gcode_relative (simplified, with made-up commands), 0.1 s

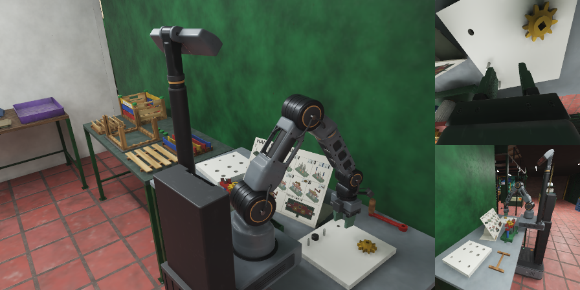R 423 -103 122, -1 1 -100, -19 -98 -1, 41. Base. Camera -556 -663 918, 55 73 -40, 78 -62 -7

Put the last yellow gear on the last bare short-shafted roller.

G91 G1 X7.2 Y-19.3 Z-6.1 A-0.1 B0.1 C1.2 S44.3
